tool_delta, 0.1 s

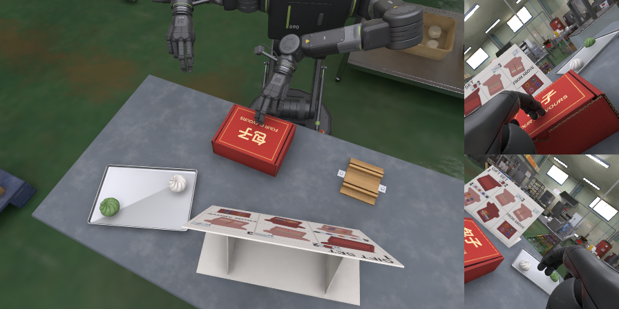R -164 653 727, -1 90 -43, -1 -43 -90, 66, tips 15 6 125, 24 87 125, 6 87 125, -10 40 66, -21 39 60. L 66 787 625, -19 90 -39, 39 43 81, 70, tips 15 -4 124, 23 -88 125, 6 -91 125, -10 -40 66, -21 -39 60. Base. Camera 857, -4 85 52, 100 5 0

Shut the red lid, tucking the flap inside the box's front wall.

R500500500t500500500i500500500m500500500r500500500l500500500 L500503505499500500497t500500500i500502500m501503500r500500500l500500500 B500500500
